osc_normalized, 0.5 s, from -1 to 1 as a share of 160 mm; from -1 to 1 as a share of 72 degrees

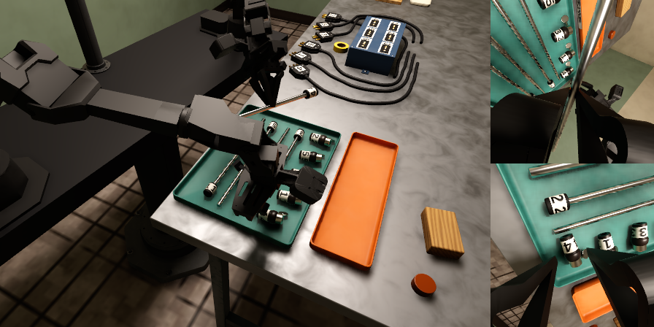R 567 -181 67, 5 23 -97, -15 96 22, 38. L 469 -24 175, 56 -53 -64, 62 -25 75, 9. Camera 753 -538 587, -39 58 -72, 82 57 2

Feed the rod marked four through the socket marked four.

[-0.006, -0.001, -0.012, -0.001, 0.002, 0.001, -0.15, -0.036, -0.050, 0.009, -0.001, -0.003, -0.008, 1.00]
